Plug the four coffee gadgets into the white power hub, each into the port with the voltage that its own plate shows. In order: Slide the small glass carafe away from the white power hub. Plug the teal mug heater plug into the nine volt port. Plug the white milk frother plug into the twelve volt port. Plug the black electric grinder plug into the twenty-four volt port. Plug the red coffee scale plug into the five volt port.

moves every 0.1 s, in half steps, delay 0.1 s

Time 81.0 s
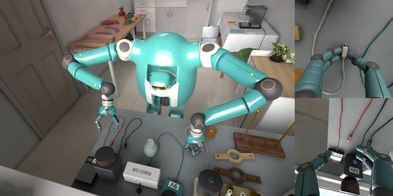C540 R440680397488591460598517507062t500460645i512539647m488539647e388609463 L558703376501600497401501483014t500516646i512488647m488482647e620605380

R501498498498500501500 L502512501t500499500i500501499m500505500
Lm500505500
Lm500505500
Lm500505500
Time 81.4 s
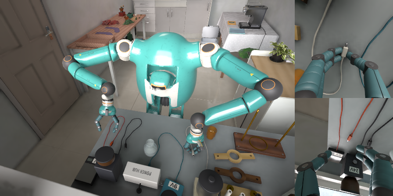C540 R440679397488591459598517507062t500460645i512539647m488539647e388609463 L558703376501600496401500483009t500514646i512489647m488487647e620605380

Lm500505500
L502510501m500505500
L501504502t500489495i500509497m500508497
L495494504t500477489i500517493m500515493
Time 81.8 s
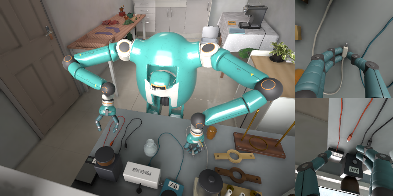C540 R440679397488591460598517507062t500460645i512539647m488539647e388609463 L558703376501600496401500483009t500515646i512489647m488489647e620605380

L481480512500502500500t500470482i500523488m500521488
R498498501 L464468519t500471483i500523488m500522488
L445468527500504500500e459490481
L431474535500508500500t500473484m500521489e440496474
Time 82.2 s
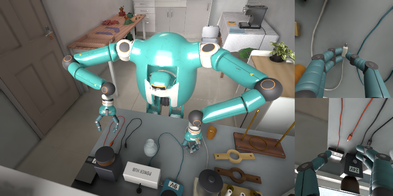C540 R440679397487591459598517507062t500460645i512539647m488539647e388609463 L554699378501600497401500484004t500512644i512490647m488491646e618604379

L426484537502508499500e432506475
L422490538502508499500e426514476
L421492536500508500500e421516480
L422498538501508502500e419518483
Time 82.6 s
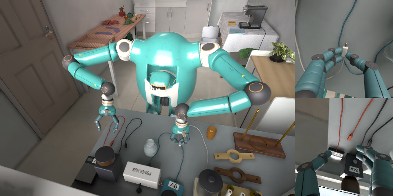C540 R440679397487591459598517507062t500460645i512539647m488539647e388609463 L539695386501600497400501490004t500512644i512490647m488491646e603604374

L422502538502508501500
L421502536502508499500
L418500533500508500500
L418502531501506502500
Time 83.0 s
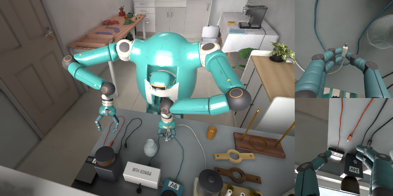C540 R440679397488591459598517507062t500460645i512539647m488539647e388609463 L521695394501600498400501496004t500512644i512490647m488491646e585609371

L418504525500506500500
L415504517500508500500
L414502507500508500500
L415502496501506502500
